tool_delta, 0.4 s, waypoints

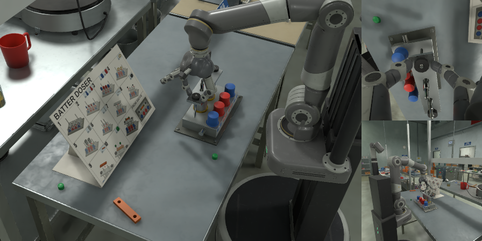R 86 1034 1224, 0 100 0, -79 0 62, 36, tips 0 -31 176, 30 125 157, 0 29 178, -30 124 158. Base. Camera 2017, 2 69 72, 100 -3 0

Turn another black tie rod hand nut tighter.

R500500500500500467490t500501500i500499500m500492500r500500500 B500500500
